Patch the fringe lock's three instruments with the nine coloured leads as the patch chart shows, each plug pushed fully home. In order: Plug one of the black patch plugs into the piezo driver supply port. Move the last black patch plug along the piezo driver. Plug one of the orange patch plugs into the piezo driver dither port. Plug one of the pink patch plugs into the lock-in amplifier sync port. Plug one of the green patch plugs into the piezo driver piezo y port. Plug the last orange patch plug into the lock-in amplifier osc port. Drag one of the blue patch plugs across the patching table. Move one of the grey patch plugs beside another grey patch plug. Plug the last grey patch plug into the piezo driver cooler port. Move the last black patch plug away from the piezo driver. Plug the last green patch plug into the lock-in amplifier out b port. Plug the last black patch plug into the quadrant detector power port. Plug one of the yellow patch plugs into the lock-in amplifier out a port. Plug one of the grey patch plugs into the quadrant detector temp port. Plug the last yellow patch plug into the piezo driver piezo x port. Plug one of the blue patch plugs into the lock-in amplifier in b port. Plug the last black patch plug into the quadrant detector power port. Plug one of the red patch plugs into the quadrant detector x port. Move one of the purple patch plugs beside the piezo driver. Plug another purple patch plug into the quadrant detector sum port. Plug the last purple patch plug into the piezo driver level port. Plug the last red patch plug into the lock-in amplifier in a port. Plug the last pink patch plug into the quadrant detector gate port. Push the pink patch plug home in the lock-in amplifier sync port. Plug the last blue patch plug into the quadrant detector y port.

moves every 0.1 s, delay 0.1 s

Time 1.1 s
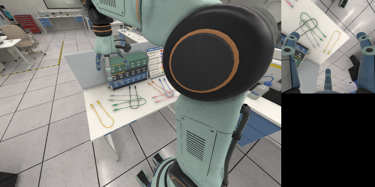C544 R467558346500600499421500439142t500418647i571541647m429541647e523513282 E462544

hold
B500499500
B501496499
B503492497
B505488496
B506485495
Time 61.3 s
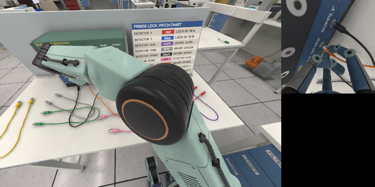C549 R426591353492583556511556418017t500529602i511504645m490501644e506532274 E491549

hold
hold
hold
hold
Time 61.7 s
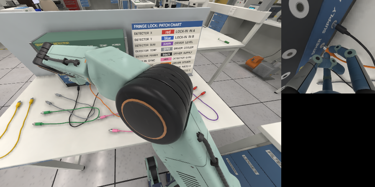C549 R426591353492583556511556418017t500528603i511504645m490502644e506532274 E491549

hold
hold
Rt500500499i493498499m507500500
Ri483492489m518495489
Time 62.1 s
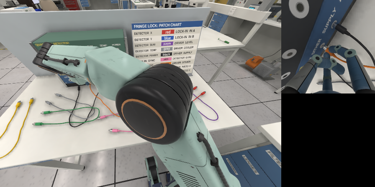C549 R426591353492583556511556418018t500529602i511505646m490502644e506532274 E491549

hold
Rt500500501
Ri483494490m517495489
hold
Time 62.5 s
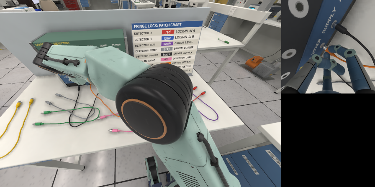C549 R426591353492583556511556418017t500529602i511503645m491501644e506532274 E491549

Rt500499499
hold
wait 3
R500498502
R500497503
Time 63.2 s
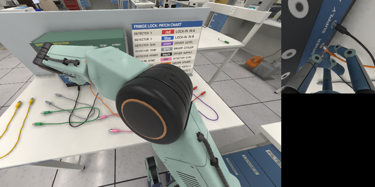C549 R426591353492583556511556418016t500528601i511503645m491501644e506532274 E491549

R500497505
R500499508
R499500509
R499500509
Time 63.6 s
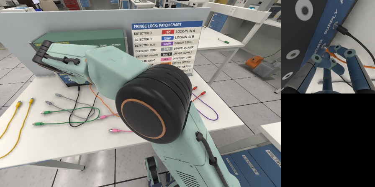C549 R426590355492583555511556418017t500527602i510505645m490503644e505533275 E491549

R499501509
hold
R499502507
hold
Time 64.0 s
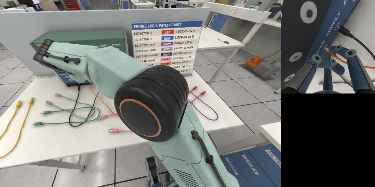C549 R426589356492583555511556418017t500528601i510507646m491504644e504534276 E491549

hold
R501500504
R502499502
R501499505
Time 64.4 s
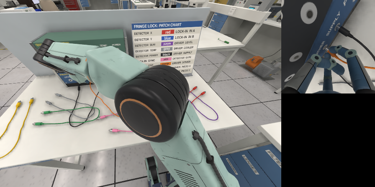C549 R426589355492583555511556418017t500528601i510505645m490504644e505533275 E491549

R500499510
R499500510
R499501508
hold
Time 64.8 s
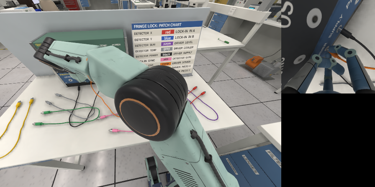C549 R426589357492583555511556418017t500528601i511504645m491506644e504534276 E491549

R500502506
hold
hold
hold
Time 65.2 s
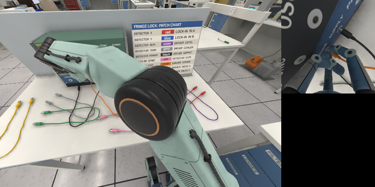C549 R426589357492583555511556418017t500528601i511504645m492506644e504534276 E491549

hold
Rt500501501i501501499m500500498
Ri508504499m492504499
Rt500500499m492504499
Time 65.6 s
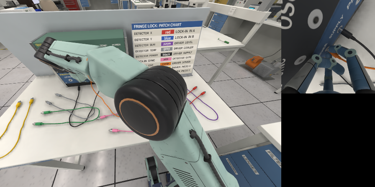C549 R426589358492583556511556418020t500528602i512504644m490507643e504534276 E491549

R500501503i508505499m492504499
Rt500498497i503502501m494504500
Rt500496500i499500501m499501501
Rt500494502i497498501m502499501
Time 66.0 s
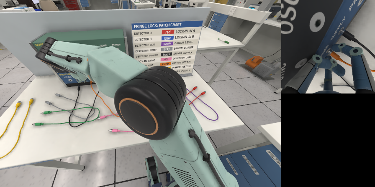C549 R426589358492583556511556418030t500528598i519508645m482511643e504534276 E491549

Rt500493503
hold
Rt500495502
Rt500497503
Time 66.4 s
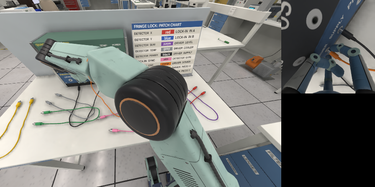C549 R426589358492582557511557419024t500524596i516506645m485510644e504534276 E491549

Rt500500505
Rt500502509
Rt500504512
Rt500504511
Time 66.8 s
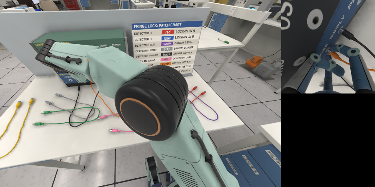C549 R426589358492582557511557419026t500528602i516506645m485510644e504534276 E491549

Rt500502512
R501501500t500501507
R502502493t500499500
R502502486499499499500t500499496i500501501m500500501
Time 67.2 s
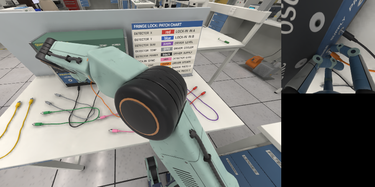C549 R426589357492583556511556418027t500530612i516506645m485510644e505533275 E491549

R503502482i499501501m500499502
R503503484499499500500i499502501m500499502
R502501491499499500500i499501501
Rm500499501
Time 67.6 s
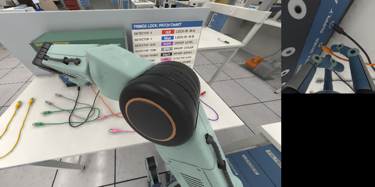C549 R427590351492583555513556418027t500529608i515508646m485509646e508530273 E491549

Ri500501501
R500500500
hold
Ri487493495m512494496
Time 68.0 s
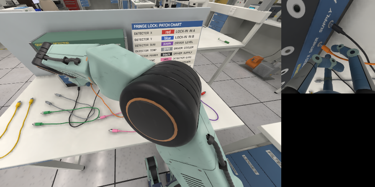C549 R428590351492583555513556418027t500529608i515509647m485508646e508530273 E491549

hold
Ri488493495m512493496
Ri488493494m512494495
Ri487493494m513494494
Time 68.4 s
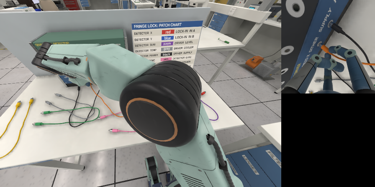C549 R428590351492583555513555418018t500529608i510504645m490504645e508530273 E491549

Ri487494494
hold
Ri487495493m512496494
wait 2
R499500503
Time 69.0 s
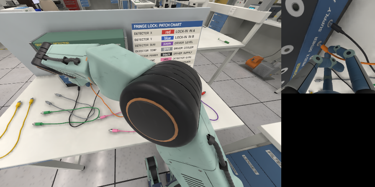C549 R428590350492583555513555418017t500529608i509503646m491504646e508530273 E491549

R498500504
R498500506
R499500509
R499500511
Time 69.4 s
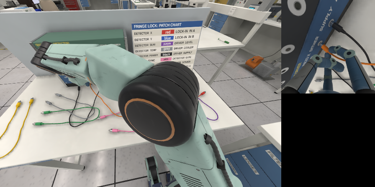C549 R427590351492583554513555418018t500529608i509506646m491506646e507531274 E491549

R499501512
R499502511
R499501510
hold
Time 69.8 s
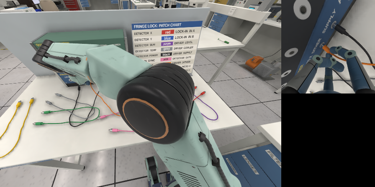C549 R427589353492584554513555417020t500529608i509509647m491509646e506532275 E491549

hold
R500502504
R501502500
R501502500
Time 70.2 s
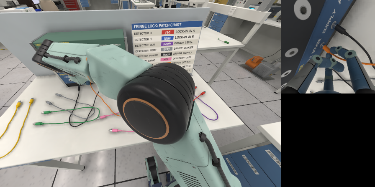C549 R427590352492584554513555417019t500529608i509507646m490506646e507531274 E491549

hold
hold
hold
Ri504502499m495503500
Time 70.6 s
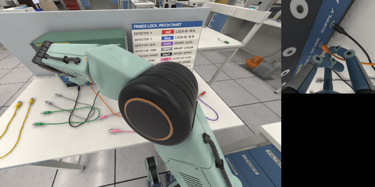C549 R427590352492583555513555418017t500529608i509505646m490505646e507531273 E491549

Ri508505499m492505499
hold
Ri508504499m492504499
Ri503501501m497501501
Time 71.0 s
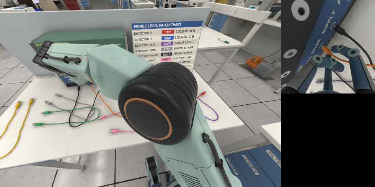C549 R427590352492583555513555418029t500529608i516510645m483510645e507531273 E491549

Ri500500501m501499501
Ri498499502
Rm503498501
Ri498499501
hold
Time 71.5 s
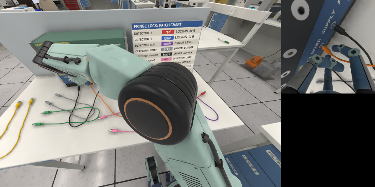C549 R427590352492583555513556418027t500529608i515509647m485508647e507531273 E491549

Rm501500500
hold
R500499499
R500493495
R501485489
R503480481
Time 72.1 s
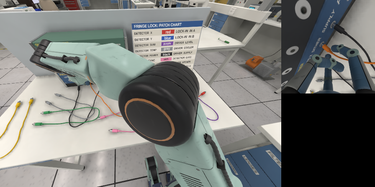C549 R427587350492583555513556418027t500529608i515509647m485509647e508529272 E491549

R504478476
R504480477
R503485483
R501491490
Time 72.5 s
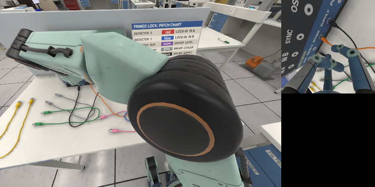C549 R429578341492583555513556418027t500529608i515509647m485509647e512524267 E491549

hold
R500500500
hold
hold
B500501500
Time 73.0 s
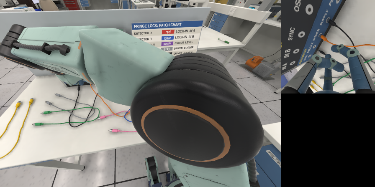C549 R429578340492583555513556418027t500529608i515509647m485509647e512524267 E491549

B500504500
B500507500
B500510500
B500512500
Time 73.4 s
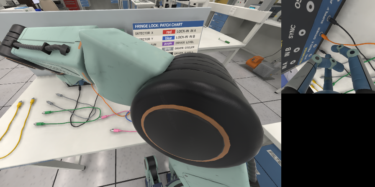C549 R429578340492583555513556418027t500529608i515509647m485509647e513524267 E491549

B500514500
B500517500
B500520500
B500522500
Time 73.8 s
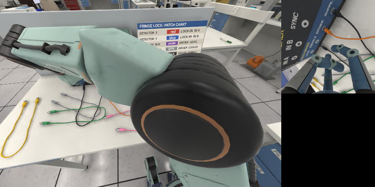C549 R429578340492583555513556418027t500529608i515509647m485509647e512524267 E491549

B500524500
B500526500
B500529500
B500530500
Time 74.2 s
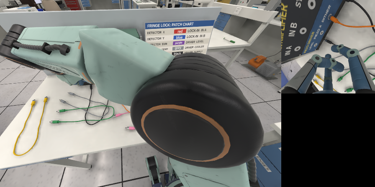C549 R429578340492583555513556418027t500529608i515509647m485509647e512524267 E491549

B500532500
B500533501
B500535501
B500536500
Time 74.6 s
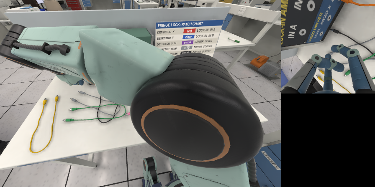C549 R429578340492583555513556418027t500529608i515509647m485509647e512524267 E491549

B500537500
B500538500
B500539500
B500540500
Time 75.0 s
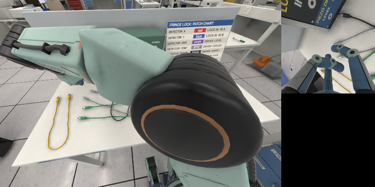C549 R429578340492583555513556418027t500529608i515509647m485509647e512524267 E491549

B500539500
B500539500
B500540500
B500541500
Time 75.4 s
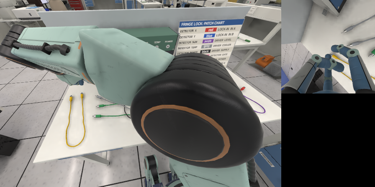C549 R429578340492583555513556418027t500529608i515509647m485509647e512524267 E491549

B500540500
B499538500
B499537501
B500537501
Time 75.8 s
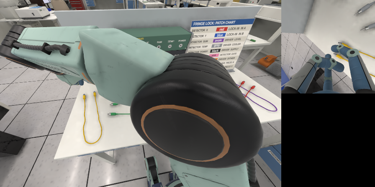C549 R429578340492583555513556418027t500529608i515509647m485509647e512524267 E491549

B500536500
B500534500
B500533500
B500531500
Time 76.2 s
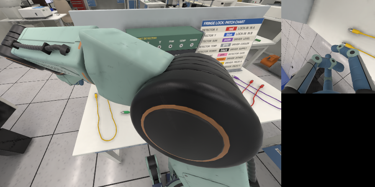C549 R429578340492583555513556418027t500529608i515509647m485509647e512524267 E491549

B500529500
B500528500
B500526500
B500523500
